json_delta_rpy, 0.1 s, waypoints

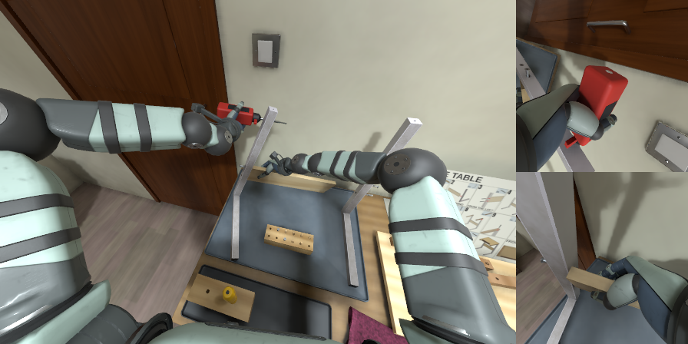R 600 49 164, -25 75 -62, 95 7 -29, 13, tips 9 28 103, 18 49 105, 4 57 107, -11 61 102. L 645 106 430, 87 -34 35, -43 -20 88, 10, tips 18 -27 101, 19 -52 104, 4 -46 101, -9 -55 101. Base. Head 6 48. Camera 134 9 699, 67 6 -74, 10 -100 0

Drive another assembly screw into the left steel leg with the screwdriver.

{"right": {"position": {"x": -0.7, "y": -0.5, "z": -2.7}, "rotation": {"roll": -0.6, "pitch": 3.8, "yaw": 2.2}, "grip": 0.00, "thumb": {"thumb_x": 16.3, "thumb_y": 43.6, "thumb_z": -30.1}, "index": {"index_x": -1.4, "index_y": -26.9, "index_z": -15.0}, "middle": {"middle_x": 1.2, "middle_y": -28.6, "middle_z": -14.9}, "ring": {"ring_x": -0.5, "ring_y": -11.0, "ring_z": -2.8}}, "left": {"position": {"x": -4.1, "y": -3.7, "z": 0.4}, "rotation": {"roll": -0.8, "pitch": 0.9, "yaw": -1.6}, "grip": 0.00, "thumb": {"thumb_x": 2.4, "thumb_y": -35.1, "thumb_z": -17.1}, "index": {"index_x": -4.6, "index_y": 33.8, "index_z": -16.6}, "middle": {"middle_x": 0.0, "middle_y": 3.4, "middle_z": -0.7}, "ring": {"ring_x": 0.4, "ring_y": 7.4, "ring_z": -1.9}}, "base": {"forward": 0.2, "left": -0.2, "turn_left": 0.0}}
